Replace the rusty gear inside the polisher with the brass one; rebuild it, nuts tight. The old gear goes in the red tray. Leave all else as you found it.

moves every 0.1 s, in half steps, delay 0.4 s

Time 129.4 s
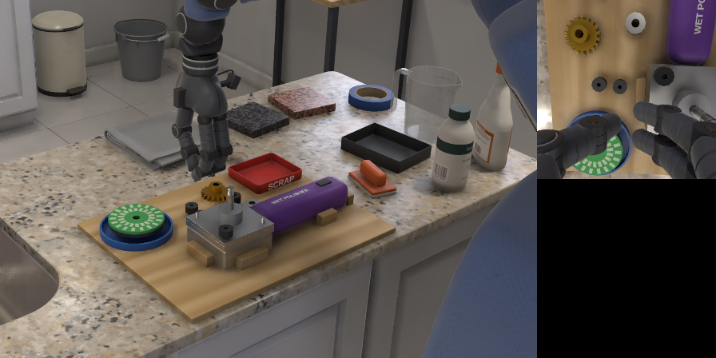C529 R479686602499600501556501417010t500484677i515516678m485516678e586582623

R518486456500582500500e505492497
R518492456498584500500e504500503
R516498458498584500500e505488493
R516498458498584500500t500499500e503490494
R519498452498586500500e499506504
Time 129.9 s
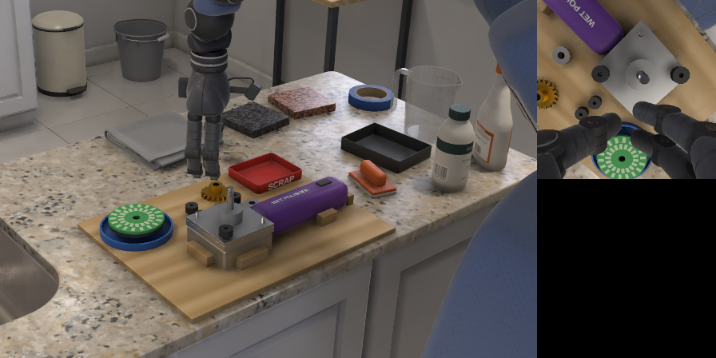C529 R484681591500600501480501402009t500484677i515515678m485515678e588581622

R518502454500586500500
R516510460500584500500e498504502
R515518464498584500500e499496496
R512526469498586500500e493512505
R509536479498586500500e487536520
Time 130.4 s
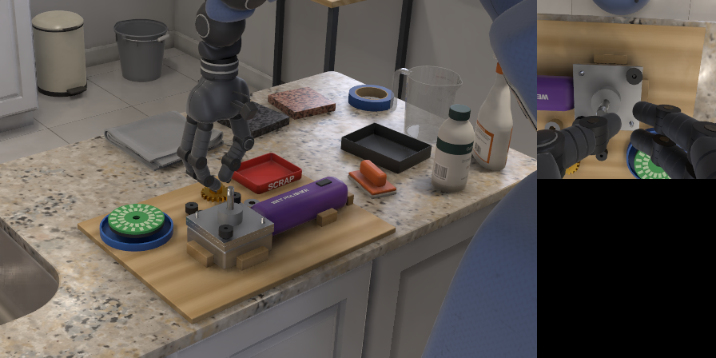C529 R488680580500600501418500443010t500483677i515515678m485515678e589579621

R501528490498562500500
R501512496
R501500496500504500500
hold
hold
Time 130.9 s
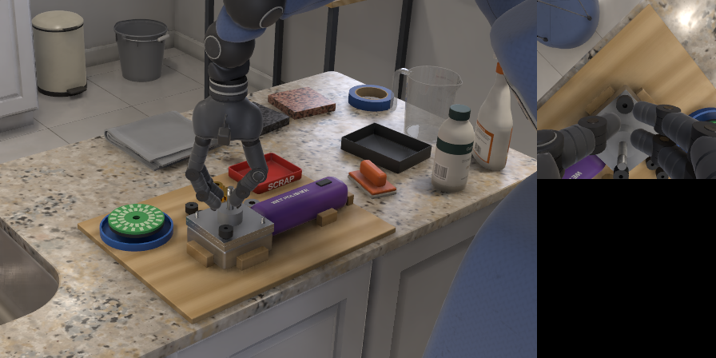C529 R492686572500600501401500517010t500483677i515515678m485515678e587582623

hold
R503516490510514499500e485484480
R506534485520528501500e466480467
R504536482520530501500e458490470
R501528490516524500500
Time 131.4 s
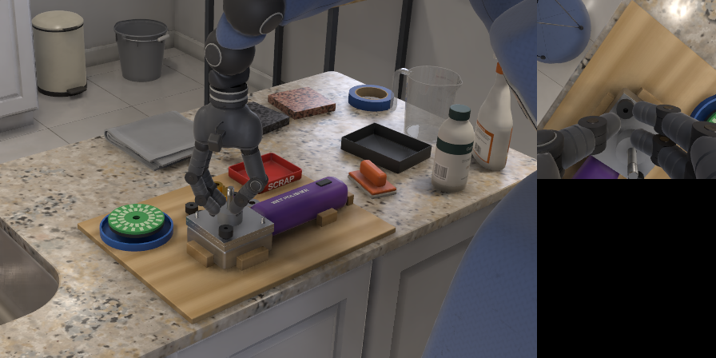C529 R492688572500600500404500528010t500483677i515515678m485515678e586583624

R500526498510514501500
R500524500504498501500
R502516500501462494500m500501501
R504514501500424488500e499496496
R502512500498404484500m500505503e501490492
